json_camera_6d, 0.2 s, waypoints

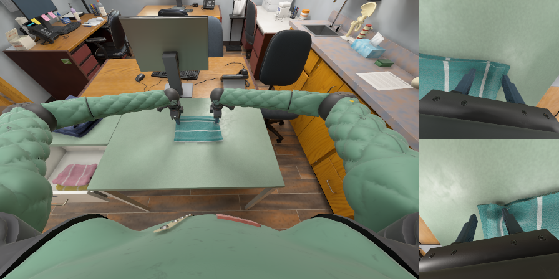R 47 -148 938, 0 40 92, 2 92 -40, 55. L -204 -140 924, 0 40 92, -2 -92 40, 59. Base. Head 0 54. Camera 1514, 0 -57 -82
{"right": {"position": [0.047, -0.148, 0.938], "rotation": [1.000, -0.020, 0.010, 0.022, 0.918, -0.397], "gripper": 0.055}, "left": {"position": [-0.204, -0.140, 0.924], "rotation": [-1.000, 0.016, -0.008, -0.018, -0.918, 0.396], "gripper": 0.059}, "base": [0.000, 0.000, 0.000], "head": [-0.002, 0.949]}

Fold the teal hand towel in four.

{"right": {"position": [0.047, -0.156, 0.944], "rotation": [1.000, -0.020, 0.010, 0.023, 0.918, -0.396], "gripper": 0.055}, "left": {"position": [-0.204, -0.146, 0.915], "rotation": [-1.000, 0.012, -0.014, -0.017, -0.918, 0.397], "gripper": 0.062}, "base": [0.000, 0.000, 0.000], "head": [-0.002, 0.949]}
